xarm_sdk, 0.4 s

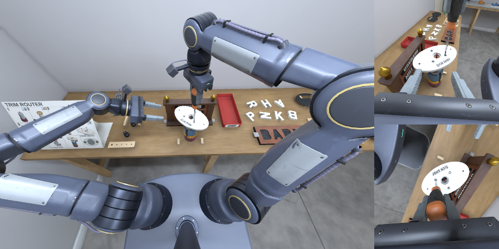R 402 -58 375, 1 0 -100, 89 46 1, 29. L 407 102 290, 16 -87 -47, -98 -18 -1, 60. Base. Head -3 56. Camera 43 -3 728, 55 -3 -83, -6 -100 0
right.set_servo_cartesian([402.1, -57.7, 374.8, 179.7, 0.3, 117.6])
right.set_gripper_position(223)
left.set_servo_cartesian([406.6, 102.0, 289.7, -179.2, -62.0, -80.5])
left.set_gripper_position(466)
base.move(0.0, 0.0, 0.0)
head.move(-3.2, 56.3)

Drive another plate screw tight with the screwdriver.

right.set_servo_cartesian([401.6, -55.7, 375.2, 179.7, 0.3, 166.4])
right.set_gripper_position(1)
left.set_servo_cartesian([406.7, 101.9, 289.6, -179.2, -62.0, -80.5])
base.move(0.0, 0.1, 0.0)
